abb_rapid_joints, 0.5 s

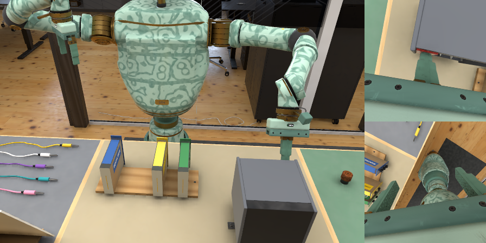R joints 135 74 -88 133 -111 143 -121, 295 -306 355, 1 -1 -100, -76 -64 0, 110. L joints 110 63 -112 91 -116 64 -166, 602 407 174, 48 -1 -88, -1 -100 0, 0. Torso joints 356. Base. Camera 1269 127 757, -82 -3 -56, -4 100 1
T_ROB_R: MoveAbsJ [135.4,74.2,-88.4,132.5,-111.0,142.8,-121.4], vmax, fine, tool0;
T_ROB_R: g_MoveTo 110.0;
T_ROB_L: MoveAbsJ [110.3,63.3,-112.3,91.2,-115.8,63.6,-165.8], vmax, fine, tool0;
T_ROB_L: g_MoveTo 0.0;
Set_torso [356.5];
Set_base [0.0,0.0,0.0];

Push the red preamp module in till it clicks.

T_ROB_R: MoveAbsJ [135.6,74.3,-88.3,132.7,-110.9,142.9,-121.4], vmax, fine, tool0;
T_ROB_L: MoveAbsJ [111.9,66.0,-113.0,105.7,-126.3,66.4,-152.4], vmax, fine, tool0;
T_ROB_L: g_MoveTo 40.0;
Set_base [0.9,0.0,-0.2];
